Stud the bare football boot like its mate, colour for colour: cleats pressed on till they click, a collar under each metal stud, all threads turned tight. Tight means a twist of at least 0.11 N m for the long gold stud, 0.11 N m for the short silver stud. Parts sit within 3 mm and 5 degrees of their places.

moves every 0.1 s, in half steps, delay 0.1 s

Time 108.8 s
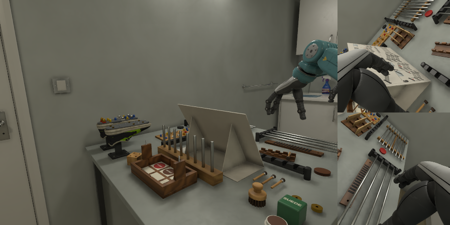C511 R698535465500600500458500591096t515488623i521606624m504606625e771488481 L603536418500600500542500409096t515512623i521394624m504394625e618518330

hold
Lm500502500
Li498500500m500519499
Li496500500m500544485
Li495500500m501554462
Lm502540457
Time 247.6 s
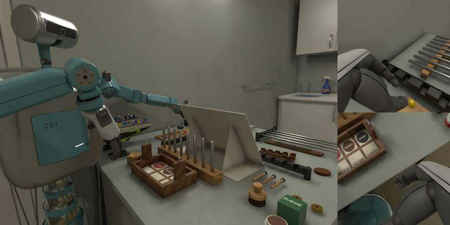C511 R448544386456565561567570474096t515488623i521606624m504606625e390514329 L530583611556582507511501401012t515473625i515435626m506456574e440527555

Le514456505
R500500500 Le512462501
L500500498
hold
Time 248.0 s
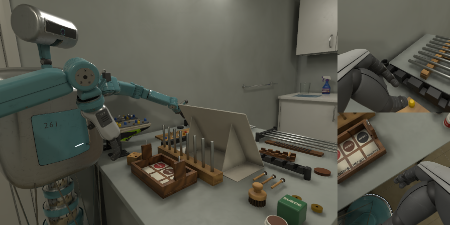C511 R449544386456565561567570474096t515488623i521606624m504606625e390514329 L530583611556582507511501401012t515473625i515435626m506456574e443519556

hold
hold
L504514502500500498500
L508530503500498496500e513522489
L510536501500498496500e513534487
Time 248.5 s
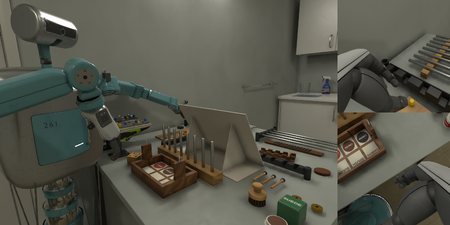C511 R448544386456565561567570474096t515488623i521606624m504606625e390514329 L530584611556582507511501401012t515473625i515435626m506456574e444518556

L510536501498498496500e513538485
L512532501
L514526501
L516522501
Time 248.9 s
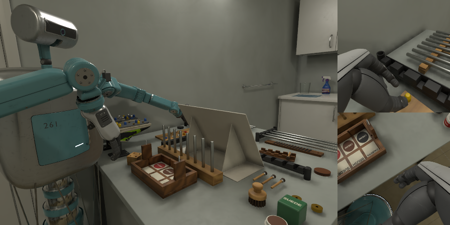C511 R448544386456565561567570474096t515488623i521606624m504606625e390514329 L533591611559581507513500401012t515473625i515435626m506456574e447525553

L516520503
L514516503
L510514501
L506510501
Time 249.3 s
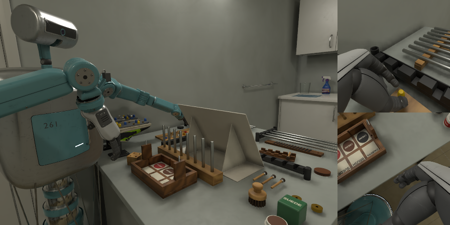C511 R448544386456565561567570474096t515488623i521606624m504606625e390514329 L536595612559581507512500401012t515473625i515435626m506456574e453529548

L504508500
hold
hold
hold
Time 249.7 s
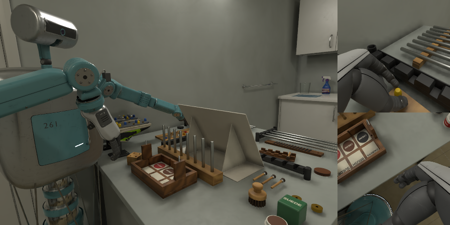C511 R448544386456565561567570474096t515488623i521606624m504606625e390514329 L537596612559581507512500401011t515472624i515435626m506456574e456532546

Lt500494500i501506500
hold
Li500502500
L502502500t499495500
Lt499495500
